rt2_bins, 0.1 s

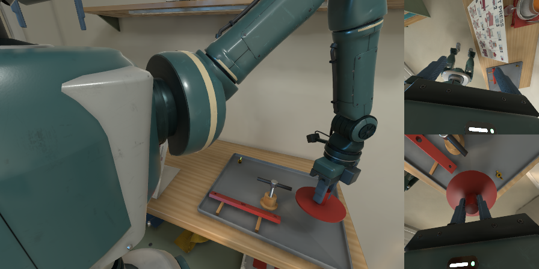R -135 -536 159, 0 0 -100, -15 -99 0, 26. L 408 -68 554, 0 0 -100, 0 -100 0, 110. Base. Camera -236 -53 522, 72 -53 -45, -59 -81 2

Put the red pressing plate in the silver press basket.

0 128 128 128 128 128 128 255 128 128 128 128 128 128 0 142 136 128
